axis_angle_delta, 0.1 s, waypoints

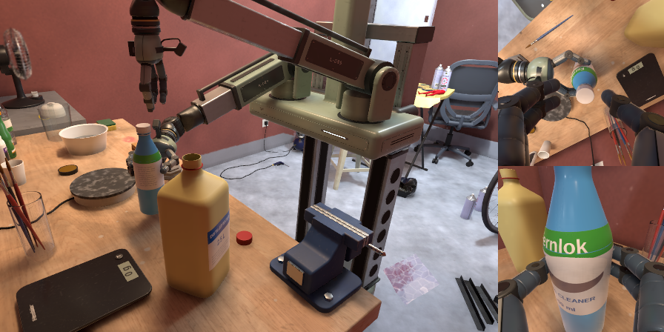R 710 5 153, 66 74 -11, 74 -67 0, 61, tips 0 -41 145, 12 37 146, -12 37 146. L 678 18 327, 0 0 -100, 62 78 0, 50, tips 0 34 145, 12 -33 146, -12 -33 146. Camera 982 761 529, -56 -71 -43, -79 62 1

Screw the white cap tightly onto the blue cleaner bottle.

right position: 1.9 -0.6 -0.8; rotation: -0.09 0.13 -0.99 0.4; gripper: 4.6; thumb: 0.0 2.5 -0.6; index: 0.0 -2.1 -0.4; middle: 0.0 -2.1 -0.4
left position: 0.0 0.0 0.0; rotation: 0.63 -0.65 0.43 0.5; gripper: 5.1; thumb: 0.0 0.0 0.0; index: 0.0 -0.1 0.0; middle: 0.0 0.1 0.0
